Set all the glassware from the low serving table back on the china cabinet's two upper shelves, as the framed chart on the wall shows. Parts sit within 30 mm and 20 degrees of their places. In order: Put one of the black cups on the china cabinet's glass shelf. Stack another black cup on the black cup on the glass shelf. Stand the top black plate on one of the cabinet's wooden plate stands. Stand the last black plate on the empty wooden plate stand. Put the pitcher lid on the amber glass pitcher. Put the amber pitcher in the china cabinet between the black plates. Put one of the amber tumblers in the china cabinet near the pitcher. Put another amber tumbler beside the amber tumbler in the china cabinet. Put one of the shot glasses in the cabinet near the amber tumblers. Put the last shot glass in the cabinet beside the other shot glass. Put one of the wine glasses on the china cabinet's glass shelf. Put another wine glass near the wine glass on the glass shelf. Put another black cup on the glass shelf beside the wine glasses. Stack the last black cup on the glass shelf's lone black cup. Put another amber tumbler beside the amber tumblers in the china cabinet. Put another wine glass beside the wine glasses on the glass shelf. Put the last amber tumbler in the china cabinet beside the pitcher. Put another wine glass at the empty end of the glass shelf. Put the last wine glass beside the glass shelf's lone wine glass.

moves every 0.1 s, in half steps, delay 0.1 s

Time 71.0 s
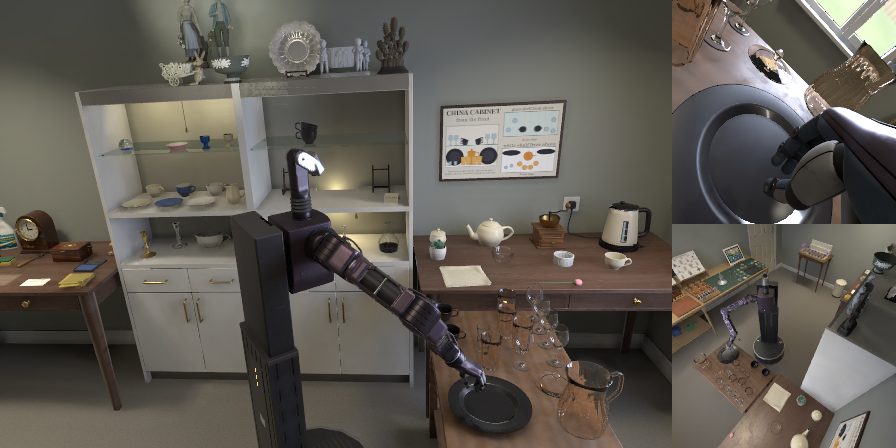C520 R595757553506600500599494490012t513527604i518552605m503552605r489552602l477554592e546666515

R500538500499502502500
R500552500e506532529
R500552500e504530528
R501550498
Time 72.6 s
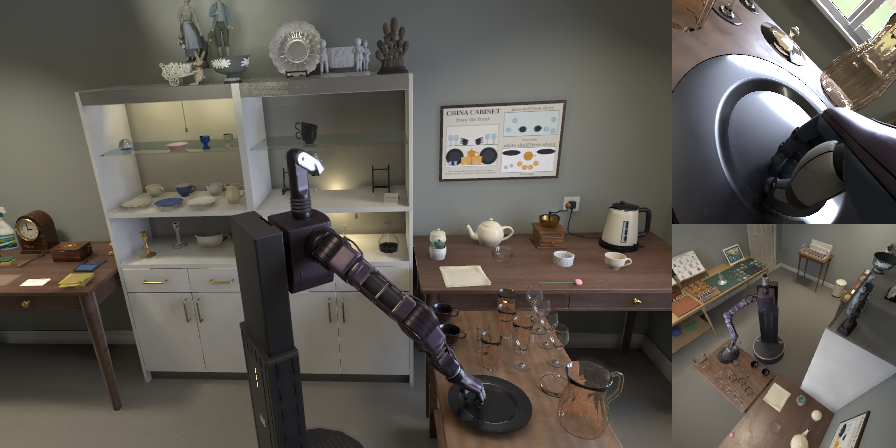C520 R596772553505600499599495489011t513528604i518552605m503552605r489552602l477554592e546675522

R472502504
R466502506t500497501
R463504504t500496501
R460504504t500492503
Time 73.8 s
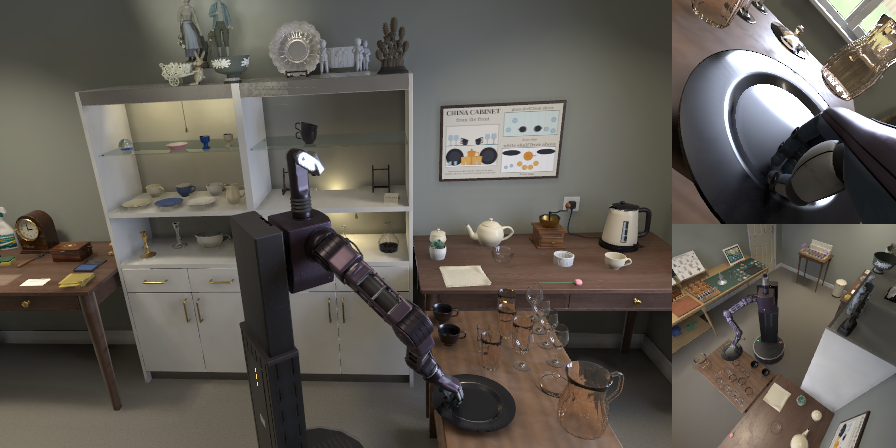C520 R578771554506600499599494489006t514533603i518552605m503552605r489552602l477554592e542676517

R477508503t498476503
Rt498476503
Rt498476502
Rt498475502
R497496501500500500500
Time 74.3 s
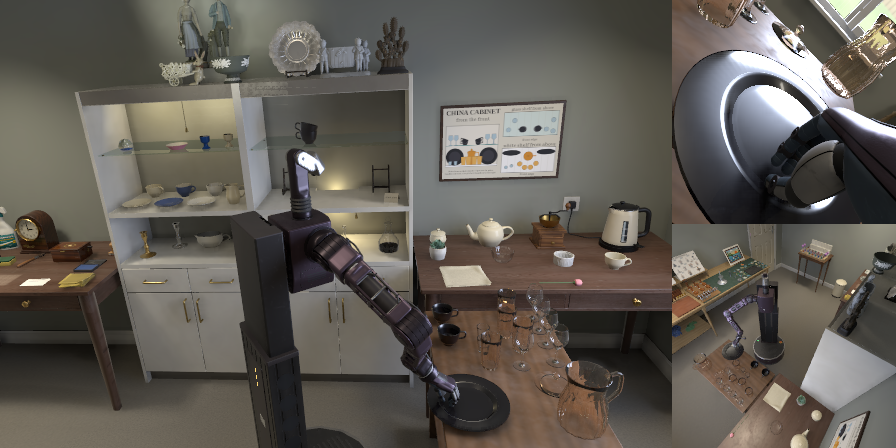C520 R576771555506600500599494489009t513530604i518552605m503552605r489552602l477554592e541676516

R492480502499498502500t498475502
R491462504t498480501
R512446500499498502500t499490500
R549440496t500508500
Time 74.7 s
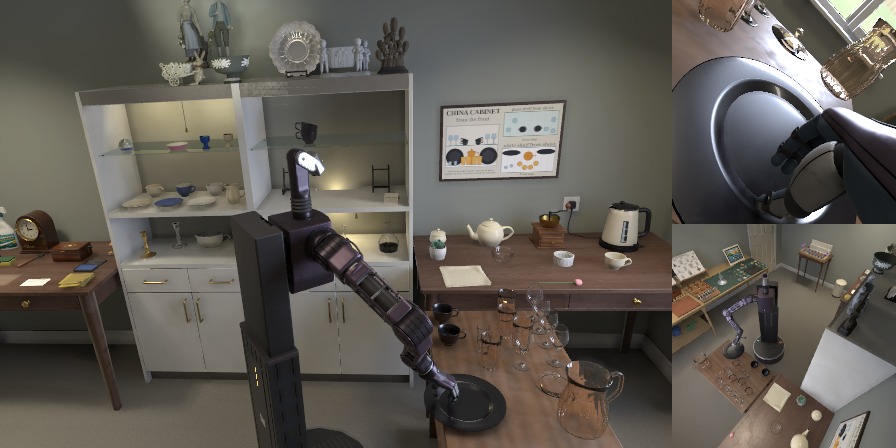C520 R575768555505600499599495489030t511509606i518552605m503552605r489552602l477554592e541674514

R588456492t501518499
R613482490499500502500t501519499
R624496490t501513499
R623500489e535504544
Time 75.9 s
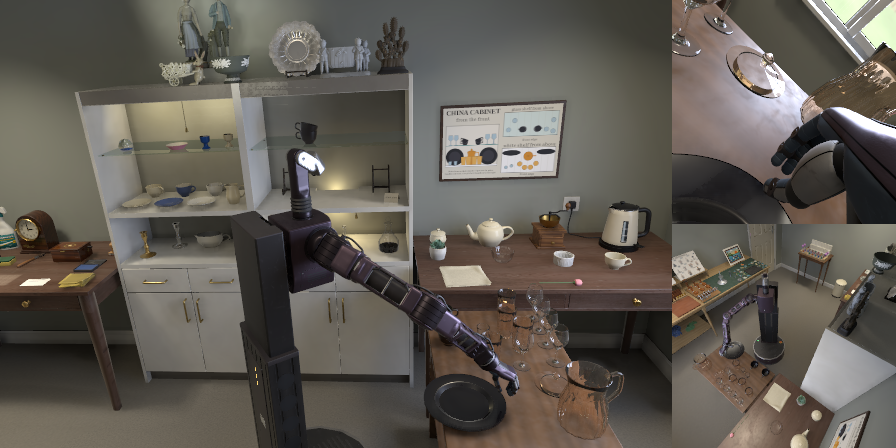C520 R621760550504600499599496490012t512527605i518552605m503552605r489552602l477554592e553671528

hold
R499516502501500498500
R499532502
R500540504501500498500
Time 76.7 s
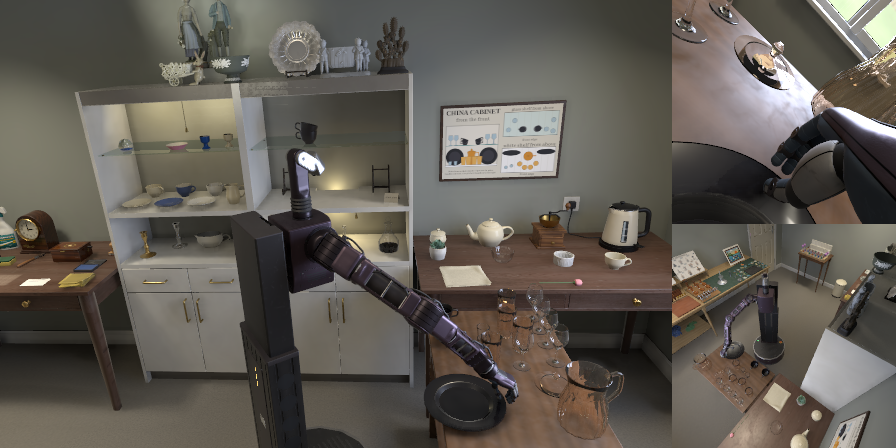C520 R621768551504600500599496490012t512527605i518552605m503552605r489552602l477554592e552677534

hold
R497500501
R497502501
R497504501
R500506500t500500499
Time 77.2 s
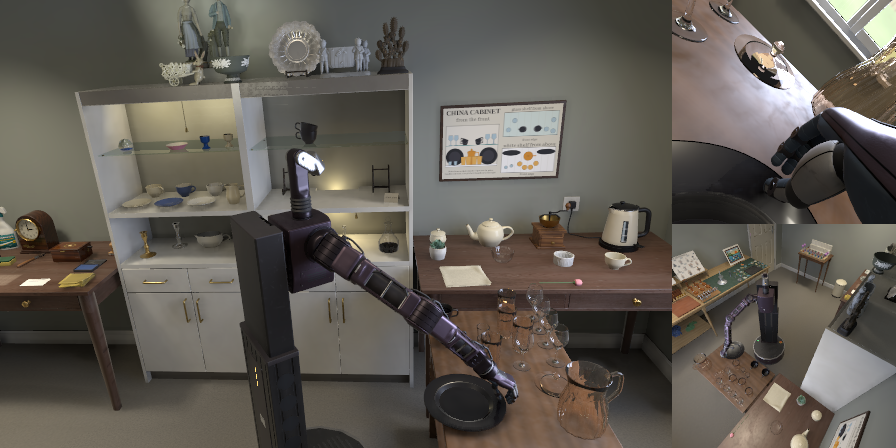C520 R621768551505600500599495490012t512527605i518552605m503552605r489552602l477554592e552678534

R497506501
R495504501
R492504502
R487504502t500498501
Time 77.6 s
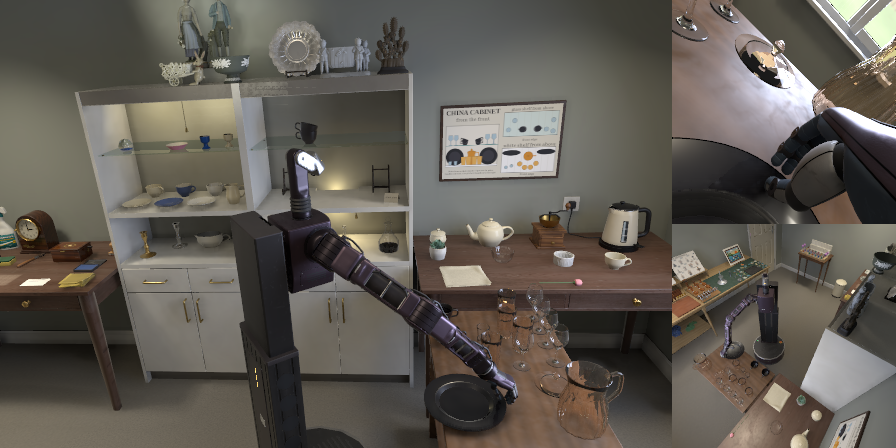C520 R620769551505600500599495490011t513529603i518552605m503552605r489552602l477554592e552678535

R485506503
R483506502t500499500i500498499m500499499r500494500l500494500
R482506503t501504499i500494499m500497499
R482506503500500504500
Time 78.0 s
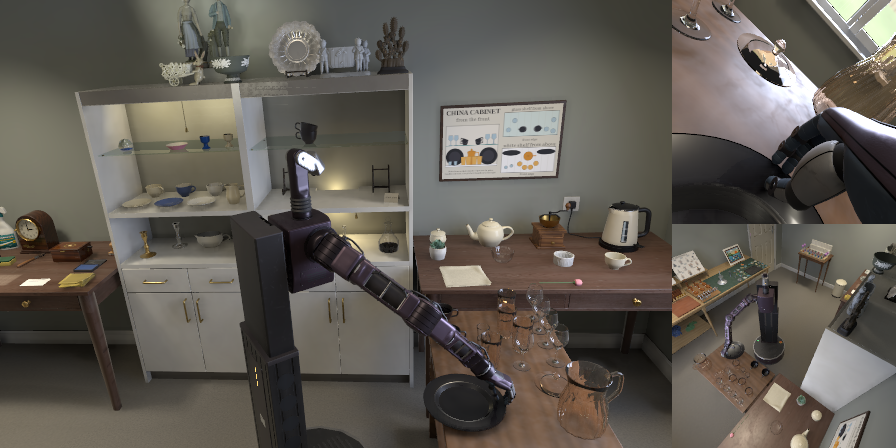C520 R618769551505600500599495490012t513529603i518554606m503553605r489550602l477552592e551678533

R482506503500500507500r500498499
R482506503501500510500r500498499
R482504503501500510500
R483504502501500510500r500499500
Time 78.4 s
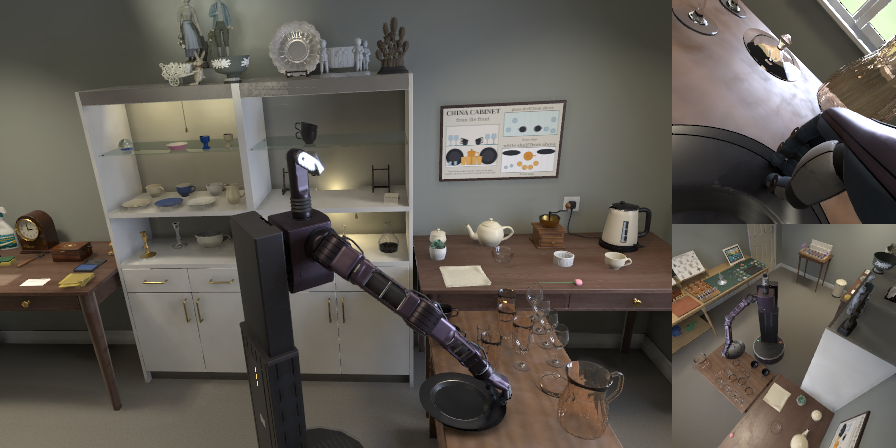C520 R615769552501600500599500489008t513531603i518552606m503551605r489547602l477548592e551677532

R483504502499500509500t500502500m500498500l500498500
R483504502499500509500t499500500
R483504502499500509500t499498501i499497499
R483504502502500508500
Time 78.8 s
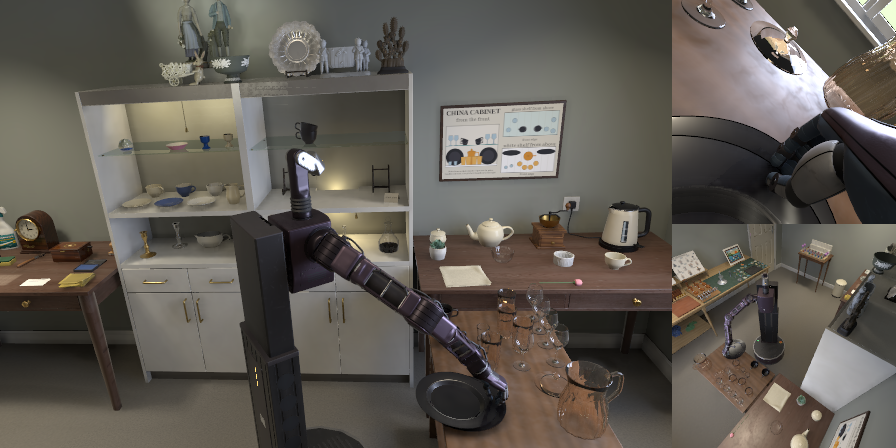C520 R613770552495600501599505489006t513532603i518551606m503550605r489547602l477547592e552676531

R482504503501500505500t499497501i500498500
R480504502i500499500
R480504502t500497501m500500499
R480504502t500497501
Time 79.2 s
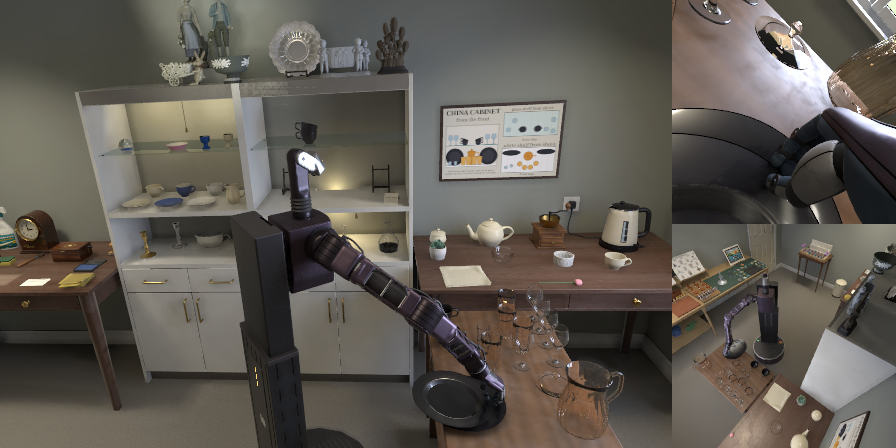C520 R610770552492600501599508489008t513531604i518551606m503550605r489547602l477546592e552675530

R485504503
hold
hold
hold
R495478501t500497500i500498499
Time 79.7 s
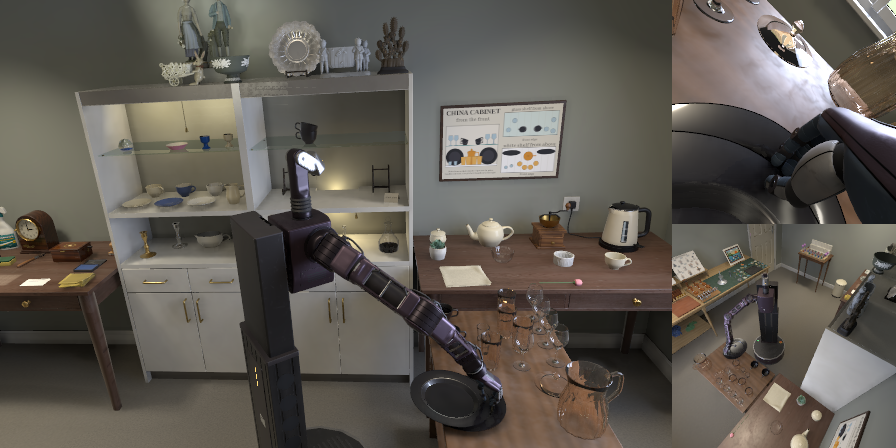C520 R608770552492600501599508489009t513530604i517552606m503551605r489547602l477546592e551675529

R492452502m500500501
R485422503i500500499m500501501r500506500l500506500
R474406501i500501500
R467396504l500506500
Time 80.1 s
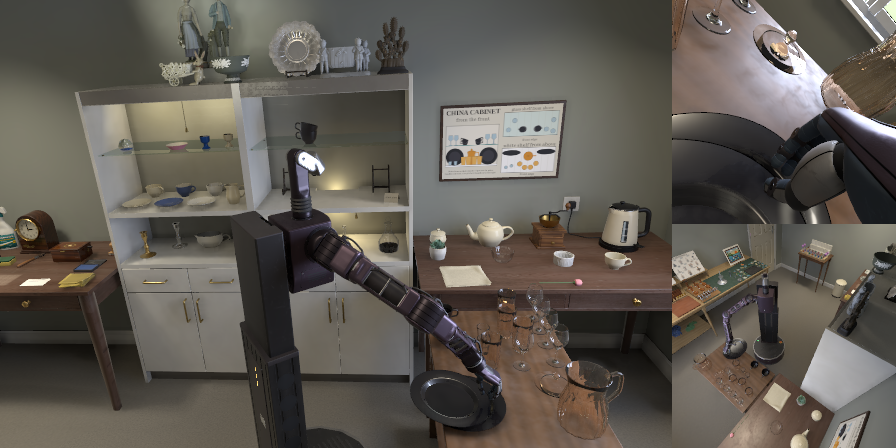C520 R607762552492600501599508489011t513527604i517550605m503551605r489547602l477547592e551669523

R463398504
R467418504
R477442503
R486470504
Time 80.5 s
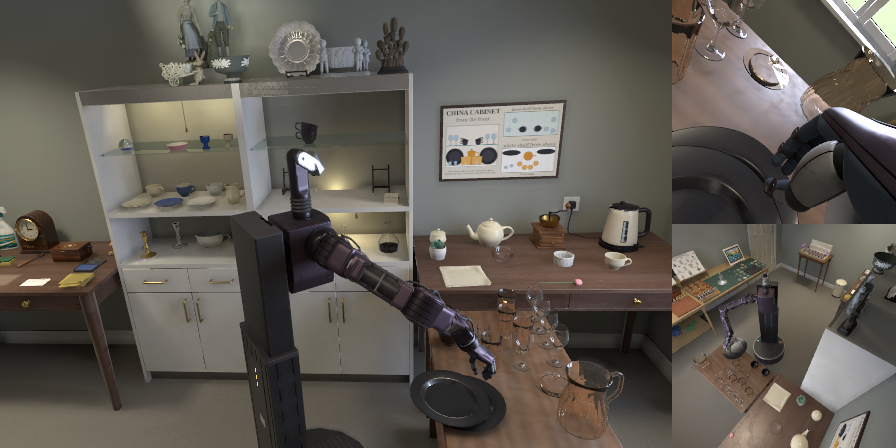C520 R601743553492600501599508489012t513527604i517551605m503551605r489552602l477553592e547657512

hold
hold
hold
R499496502e503490502
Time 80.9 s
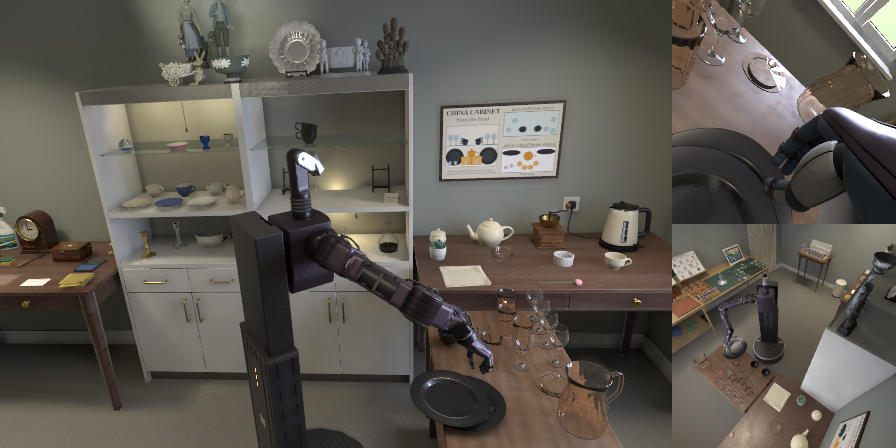C520 R599739553492600501599508489012t513527604i517551605m503551605r489552602l477553592e546655510

R499482502e503478502
R499464502e502464501
R497450501e499454497
R497446501e498452496
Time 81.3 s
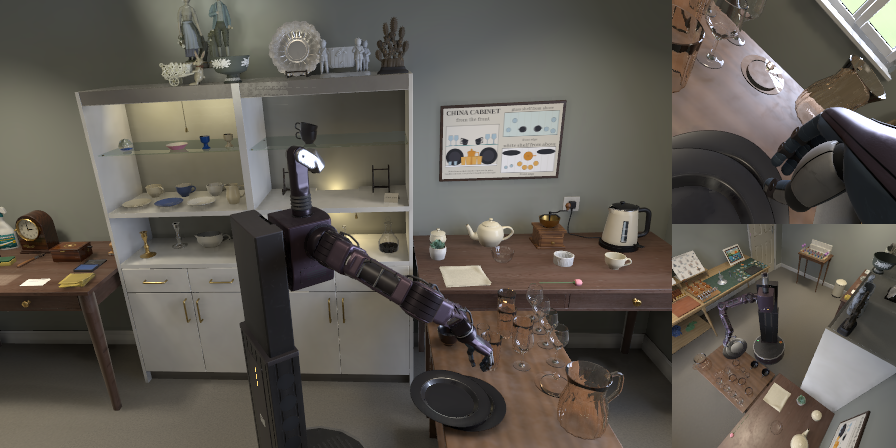C520 R599736553492600501599508489012t513527604i517551605m503551605r489552602l477553592e546652510

R497450501e498454496
R500456500e500458500
R500458500e500458500
R499464502e501462503
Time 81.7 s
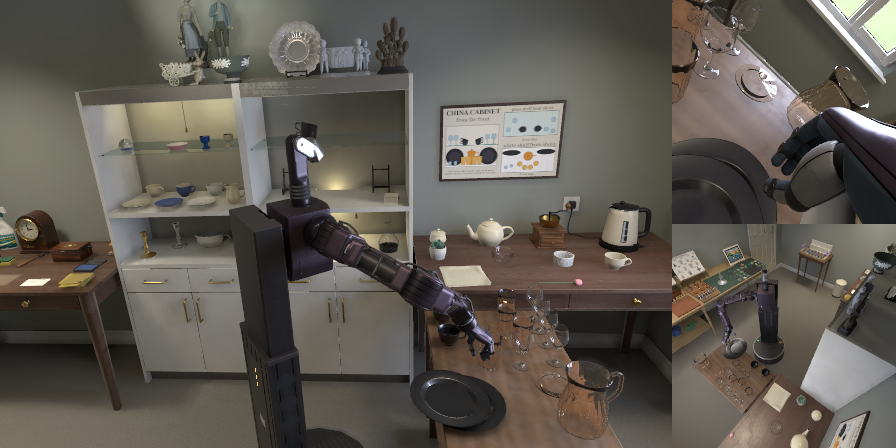C520 R599726553492600501599508489012t513527604i517551605m503551605r489552602l477553592e546642509

R499476502e502470504
hold
hold
hold
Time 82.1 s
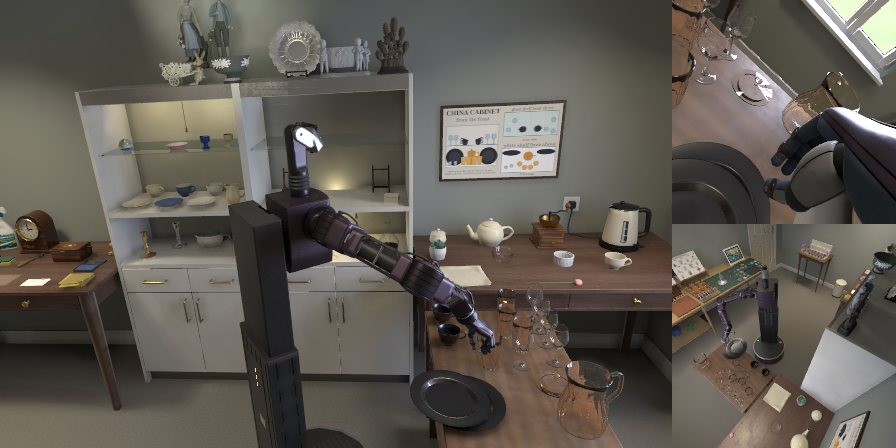C520 R599721553492600501599508489012t513527604i517551605m503551605r489552602l477553592e546636510

hold
hold
B499504499
B498514495
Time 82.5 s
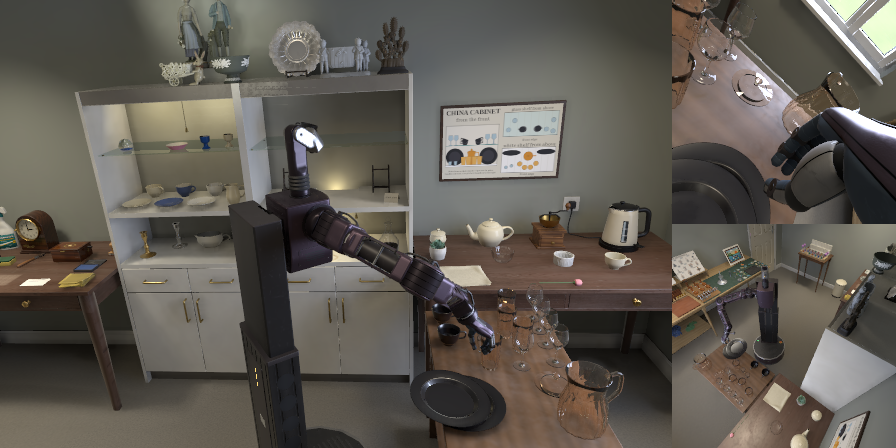C520 R599721553492600501599509489012t513527604i517551605m503551605r489552602l477553592e546636510

B497527489
B495541484
B494551480
B493559477
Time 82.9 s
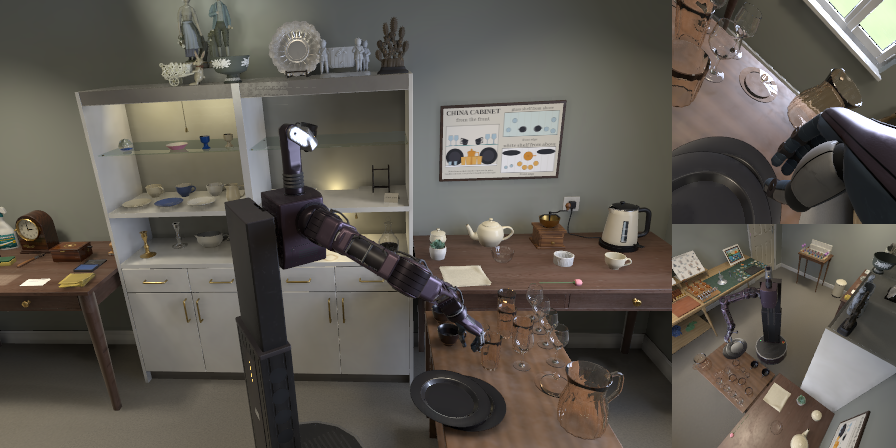C520 R591721559491600502599509486012t513527604i517551605m503551605r489552602l477553592e538636516

B493561476
B493563476
B494559477
B494553480
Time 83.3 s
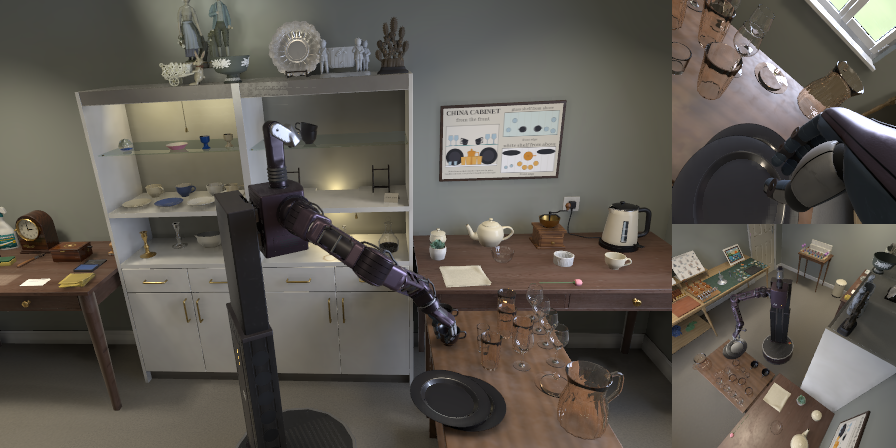C520 R573721571492600502597508479012t513527604i517551605m503551605r489552602l477553592e518636532

B495544483
B496531488
B498518493
hold
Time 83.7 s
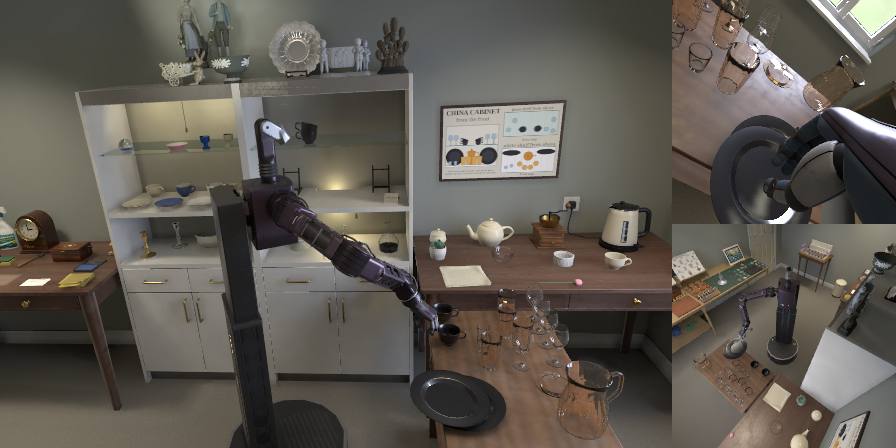C520 R562721580492600502596508475012t513527604i517551605m503551605r489552602l477553592e504636545

hold
hold
R498498503
hold
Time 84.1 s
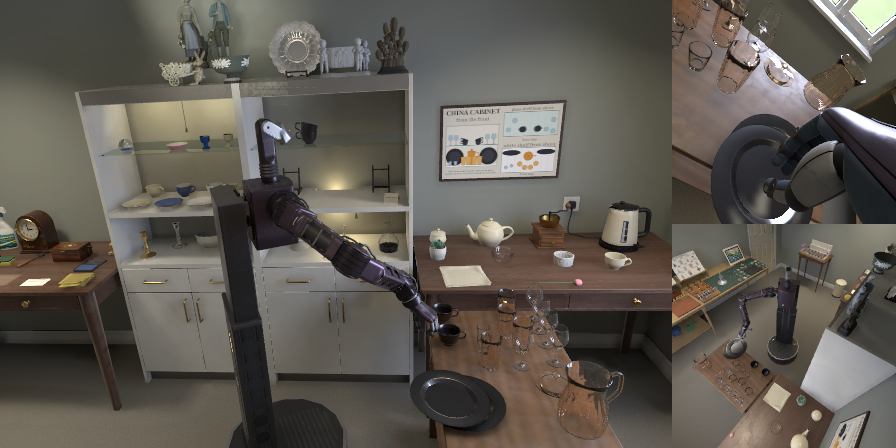C520 R563721579492600503596509474012t513527604i517551605m503551605r489552602l477553592e503636546

hold
hold
hold
hold
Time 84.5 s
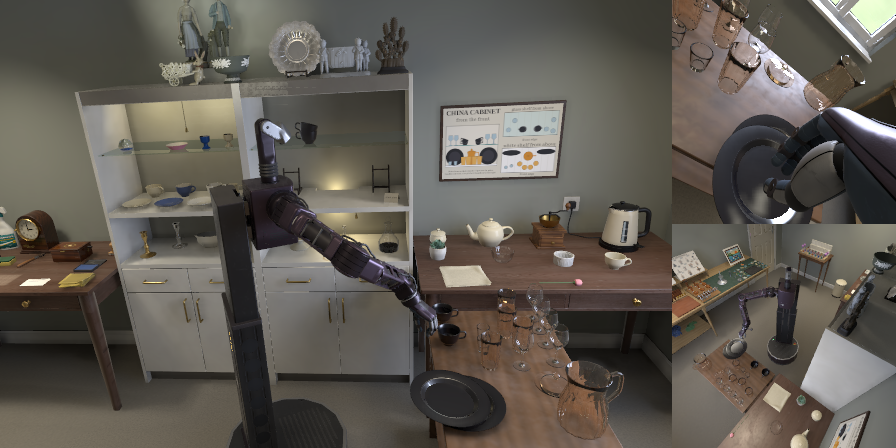C520 R562721580492600503596508475012t513527604i517551605m503551605r489552602l477553592e503636546

hold
R494502499494490503500i500501500m500501500l500501500
R490508494487478506500t500499501m500502500r500501500l500502500
R485514486478466510500
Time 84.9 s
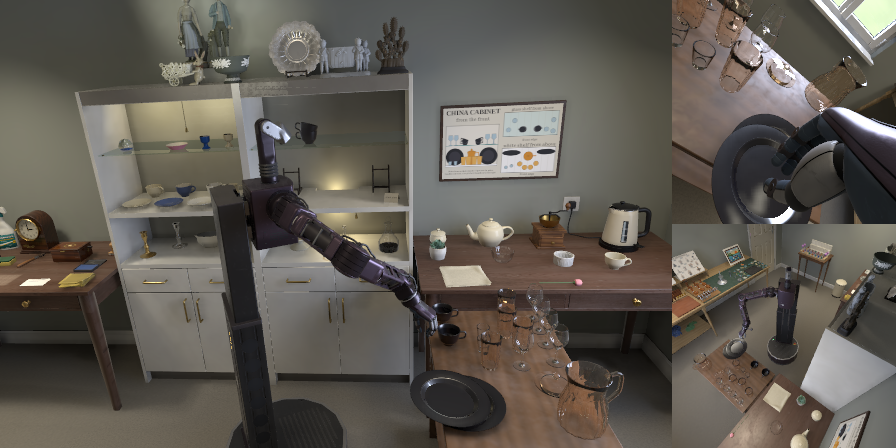C520 R562721580491600500597509478013t513527604i517552605m503552605r489552602l477554592e503636546

R482518483471456513500t500498500i500502500m500502500r500502500l500502500
R479520481467448517500
R474522480466446519500t500498500i500502500m500502500r500502500l500502500
R474522480464446518500
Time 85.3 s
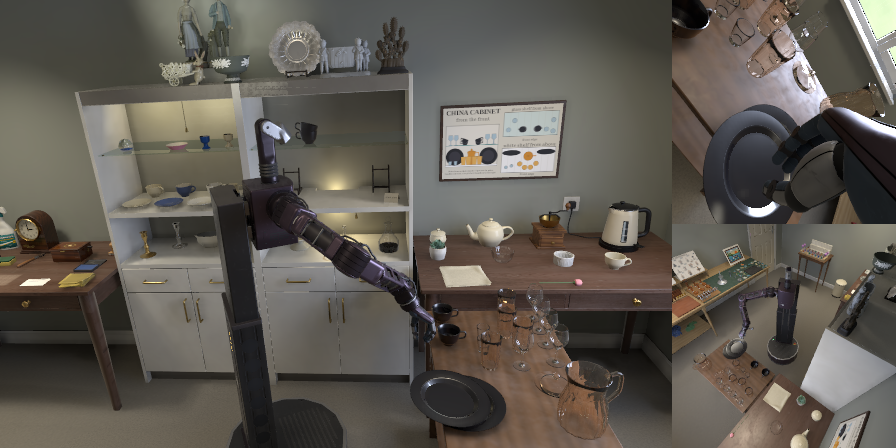C520 R558725575484596476598518507016t513525604i518554605m503554605r489554602l477556592e504637546

R474522478464444518500t500498500i500502500m500502500r500502500l499502500
R473522479464444518500
R473524479467444517500t500498500i500502500m500502500r500502500l500502500
R473524479467444517500l500501500
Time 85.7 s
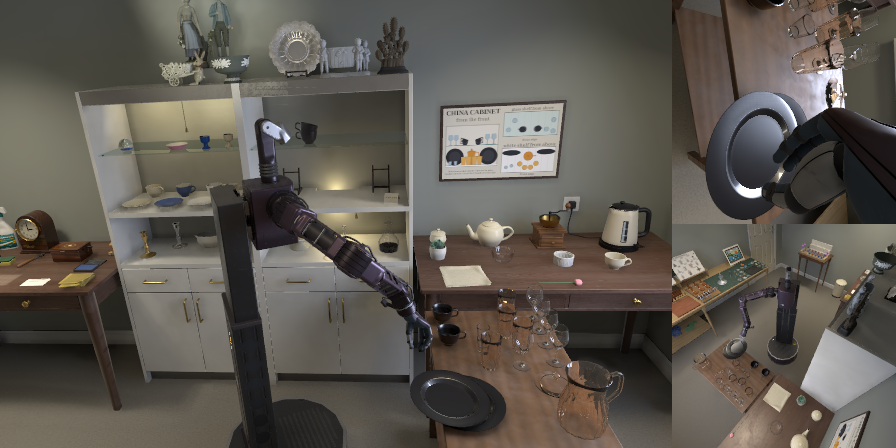C520 R553730570488585448586535536020t513523604i518556605m503556605r489556602l477558592e505638547

R472524477464444518500t500498500i500502500m500502500r500502500l500502500e508502507
R469524477464444518500e510506511
R469524477464444518500t500498500i500502500m500502500r500502500l500502500e508506510
R468524476464444518500m500501500
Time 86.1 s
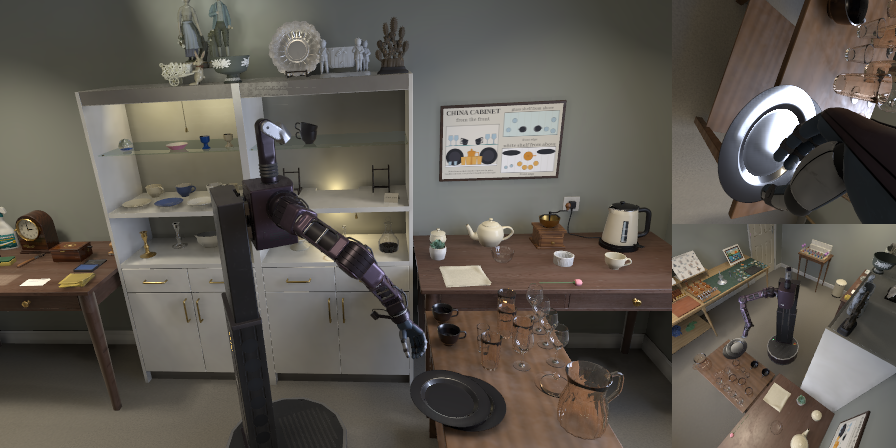C520 R548734564503569428563555555024t513521604i518558605m503558605r489558602l477560592e506639549

R469524475464444518500m500501500
R468524476466446519500t500499500i500501500
R469524475464446518500
R470524473465444516500
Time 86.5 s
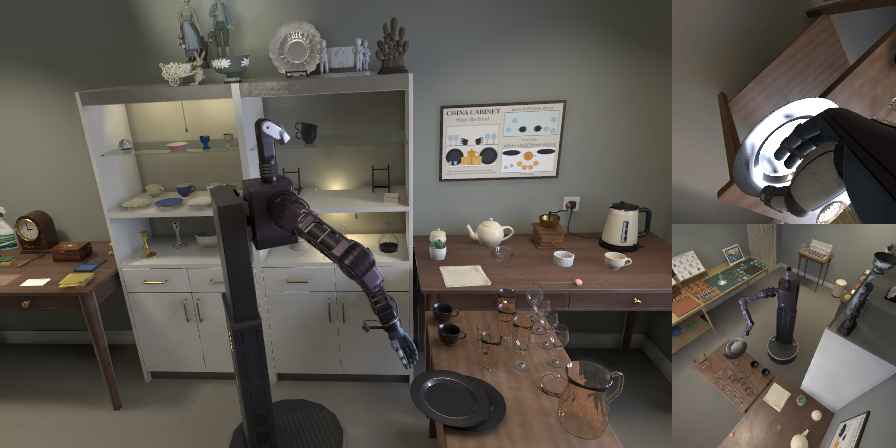C520 R543739559526551418532576557027t512520604i518559605m503559606r489559602l477561592e507641551

R469524475467444517500t500499500l500501500e494522503
R469522475466446519500e490522501
R466522471464446518500e485524498
R469522470465444516500e485524498
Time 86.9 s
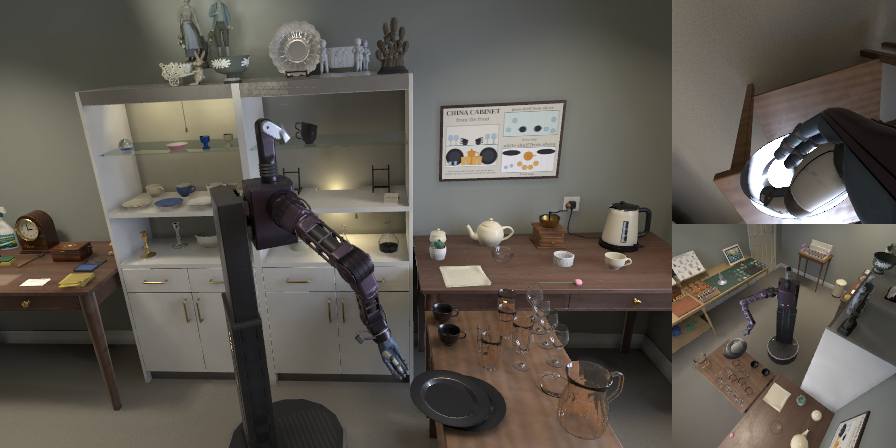C520 R538743553551536422502590543028t512519604i518559605m503559606r489559602l477562592e506645551

R469522470465444516500e481524496
R472526472464444518500e484528500
R480534474467448517500e485534505
R504556481472456516500e495550527
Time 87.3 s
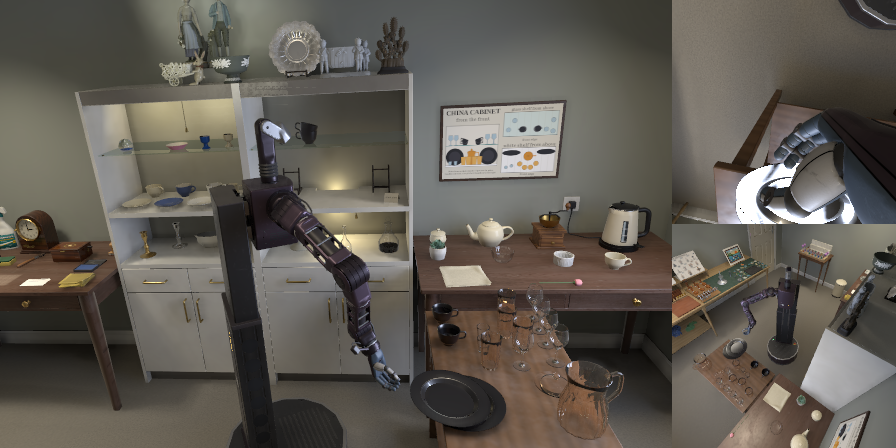C520 R533748548575527440478596516028t512519604i518559605m503559606r489559602l477562592e503650551

R526572492477466512500
R536568502487480506500
R532550509
R519526507500498500500
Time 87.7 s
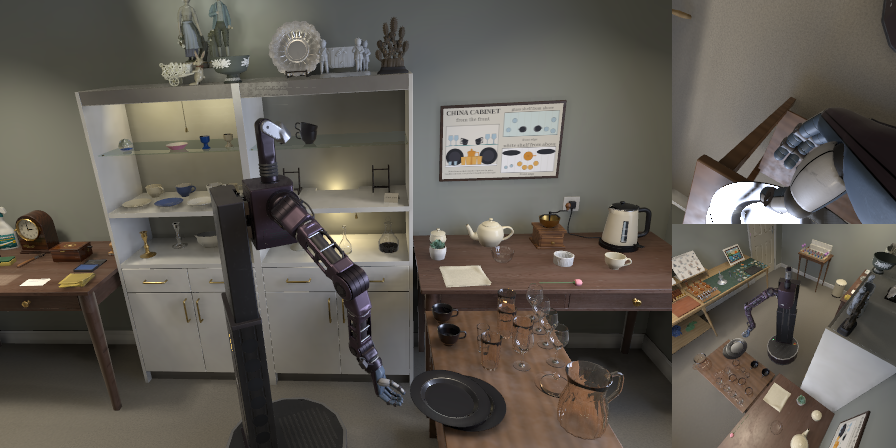C520 R538760546585525453471596497028t512519604i518559605m503559606r489560602l477562592e503661559

hold
hold
hold
R514504504
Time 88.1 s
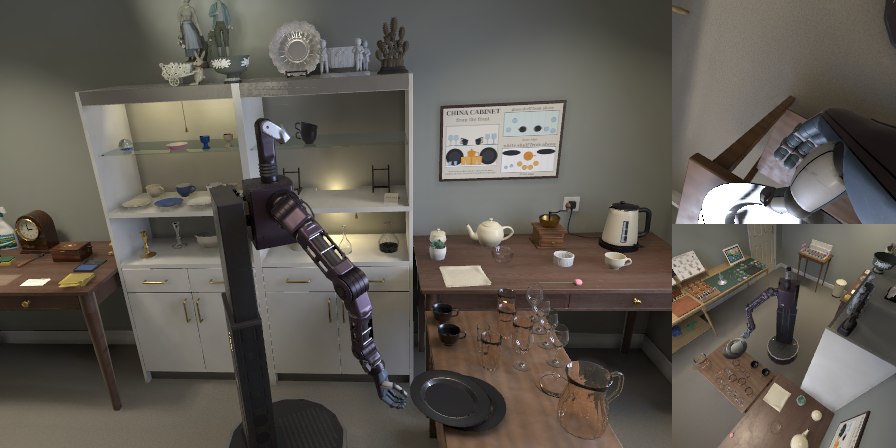C520 R539763547585525453471596497028t512519604i518559605m503559606r489560602l477562592e503664562

R528508507
R535510511
R537510512
R535510511
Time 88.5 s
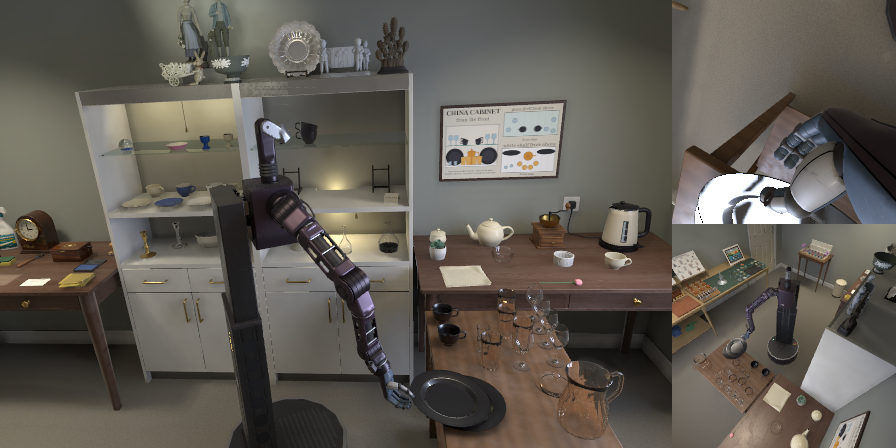C520 R545765548585525453471596497028t512519604i518559605m503559606r489560602l477562592e504666565

R535510511501500503500t500505500i500495500m500494500r500495500l500495500
R533508510
R532506509t500505500i500495500m500494500r500495500l500495500
R519504507t500504500i500495500m500494500r500495500l500495500
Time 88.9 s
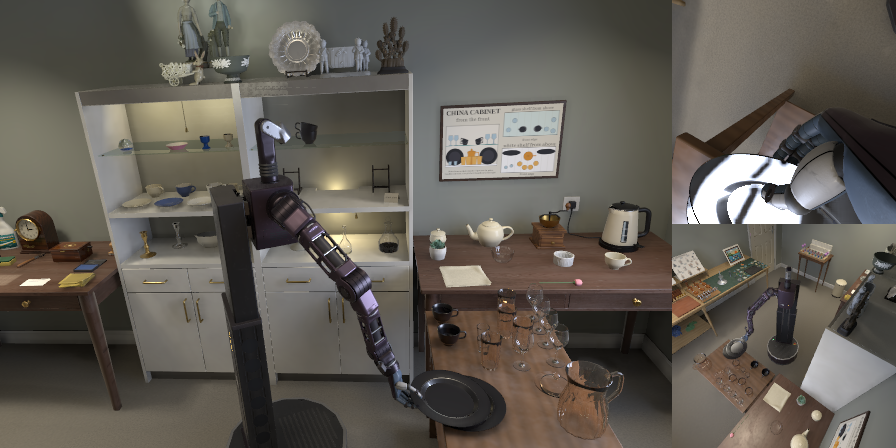C520 R552767550585526453469595498019t512523604i518555605m503554606r489555602l477558592e505669570

Rt500504500i500495500m500494500r500495500l500495500
Rt500504500i500495500m500494500r500495500l500495500
Rt500504500i500495500m500494500r500495500l500495500
Rt500504500i500495500m500494499r500495500l500495500
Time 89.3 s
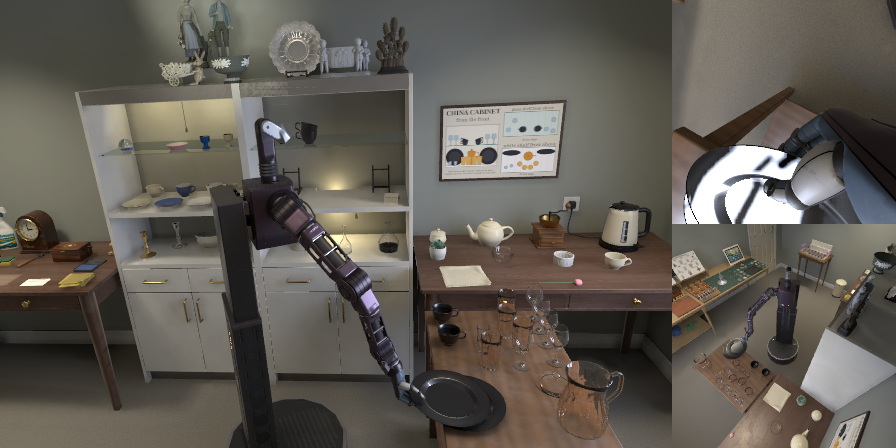C520 R554767550584526453469595498009t513527604i518550605m503548606r489550602l477552592e505670572

Rt500505500i500495500m500499499r500499500l500495500
Rt500505500i500494500l500495500
Rt500505500l500496500
Rt500501500i500497499m500498500r501498499l500495500
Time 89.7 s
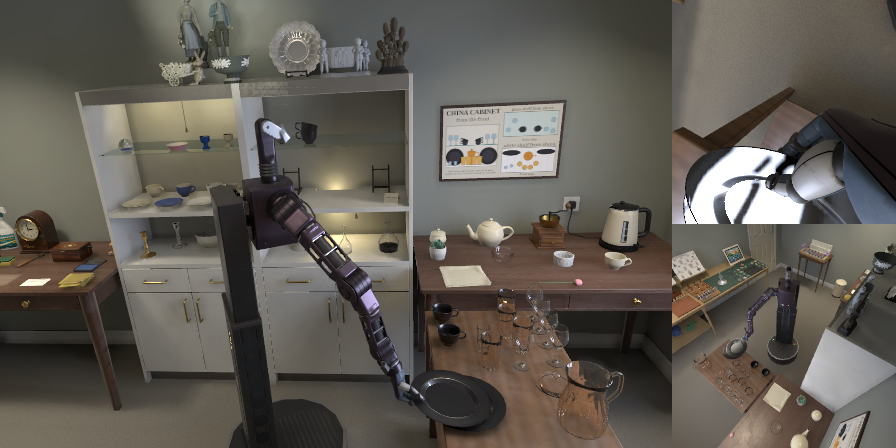C520 R554767550584526453469595498002t513532605i518546606m503547606r489549603l477546592e505670572

Rt501513495i499491496m501495498l500495500
Rt503525487i498485492m501492496r501496499l501498499
Rt505533480i498483490m501491495r500496499l501498499
Rt505532481l501498499
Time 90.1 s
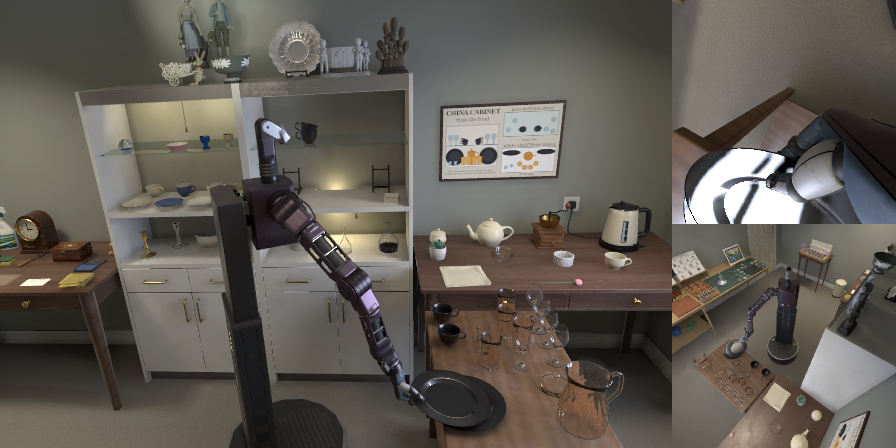C520 R554767550585526453469595498000t513532605i521543606m504544605r490547602l477543592e505670572

Rt504534481i494481491m500490496l500499500
Rt504533482r501496498l501498499
hold
R501494503
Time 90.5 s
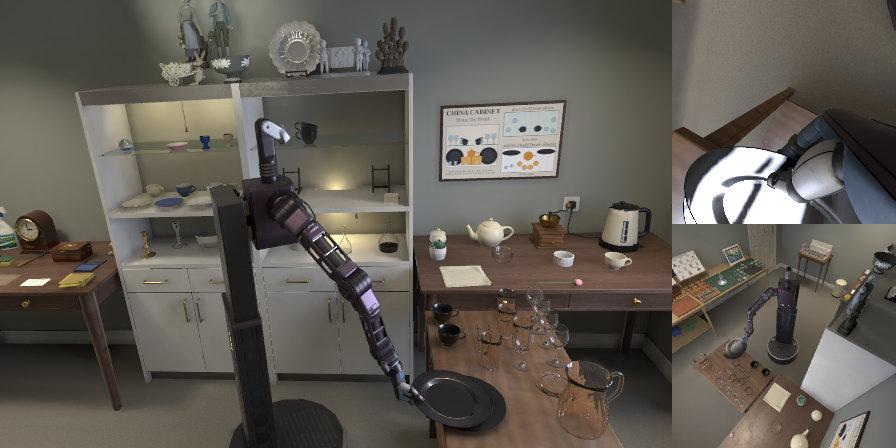C520 R554767550584526453469595498000t512533604i519544606m501545606r490546602l477543592e505670572

R507474504498502503500i497480490m503489494r500498499
R512448503498502508500
R519430504498500511500
R522422506497500512500e524428456
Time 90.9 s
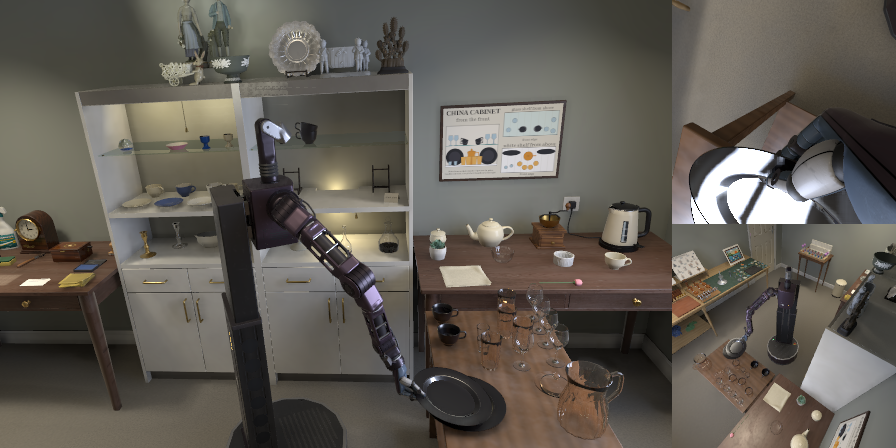C520 R555761551583529452465594497000t513533605i518543606m505544605r490546601l477542591e508666569

R526418506496500514500l501500500
R528416507494502518500
R528418507493502519500e512442475
R532420509492500521500e509450480
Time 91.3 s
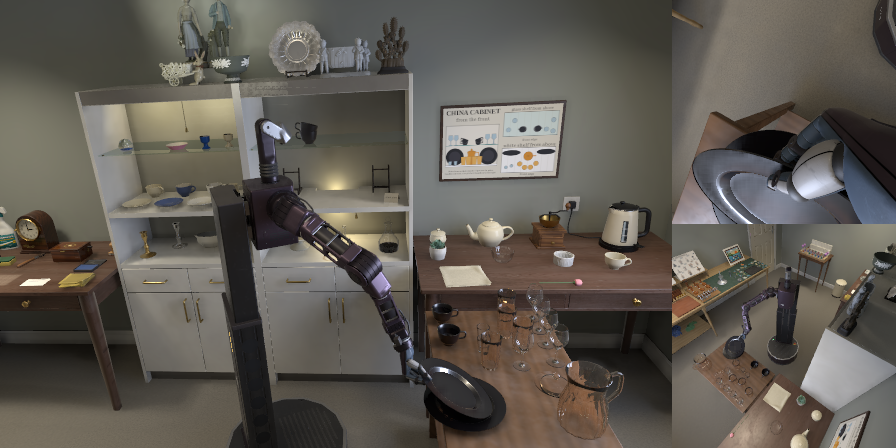C520 R560746552579538451454589494000t511532605i518543606m506545606r490548602l478544592e513651562

R533422510493500524500t507534481i498482491l500499499
R533426510494500526500
R533430510494500526500
R533434510492500525500
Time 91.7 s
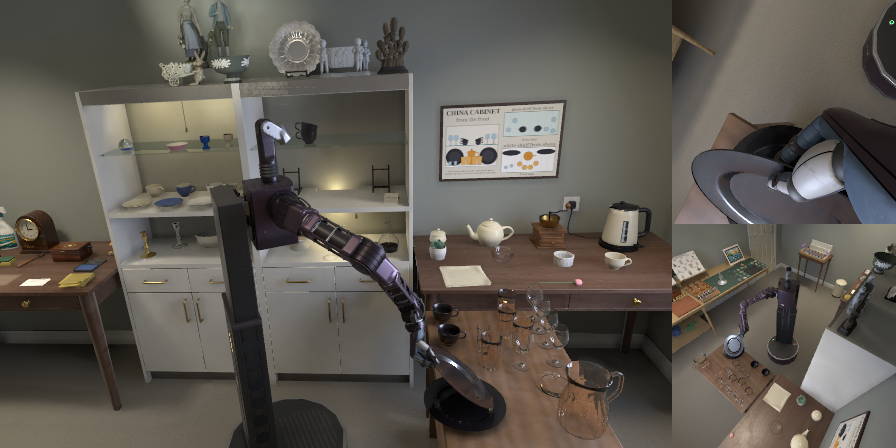C520 R566733553571550450438578490000t511532605i517543606m506545606r490548602l477544591e516642560

R535436511492500525500t508534480m498488494
R535434511492500525500
R534430513492498525500
R529424515492496521500e526468527
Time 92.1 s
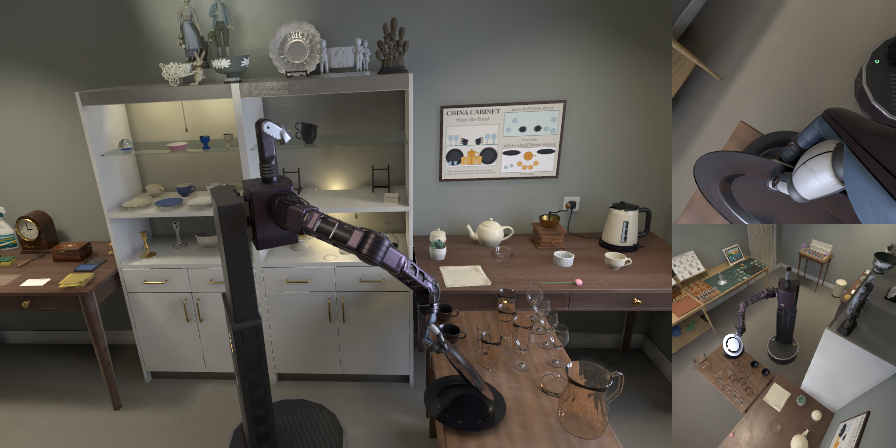C520 R572721555560560447424564486000t511532605i517543606m504545606r489547602l477544591e520637564

R515420523490488508500
R500422528487478495500t510535480m501488494r501496498l501500500
R484434528488472481500
R473446526491470472500
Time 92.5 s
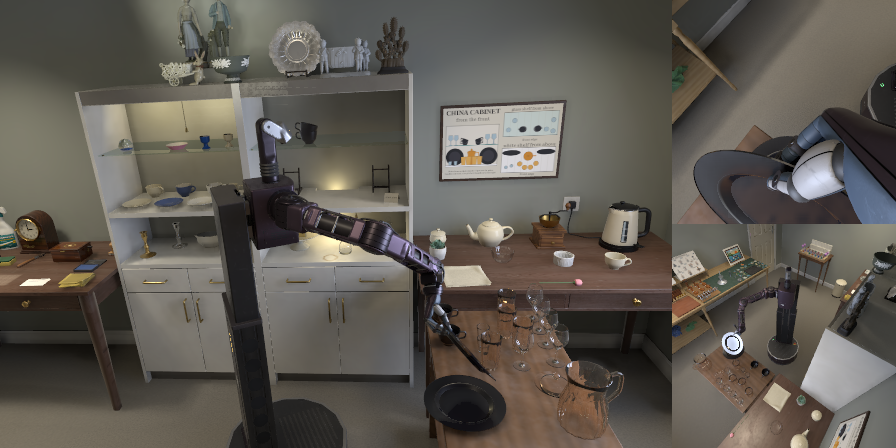C520 R575706559562560449423558473000t512532605i517543606m504545606r490547602l477544591e522629565

R470458524494470466500l499500500
R471464525496470467500
R476466525496470467500
R480468526496470467500
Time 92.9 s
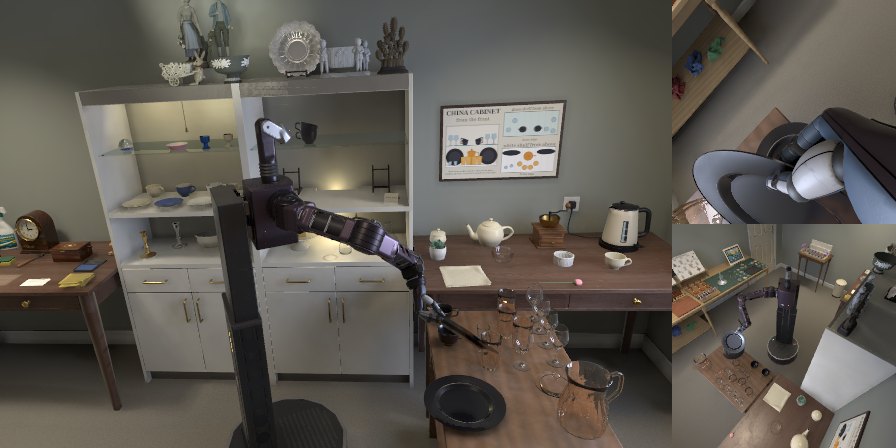C520 R571698564582543462443570457000t512532605i517543606m504545606r490547601l477544591e516624555

R485472521494470466500
R489478519494470466500t509535480r500497499
R492482518494468466500
R494484518494468466500e469522475
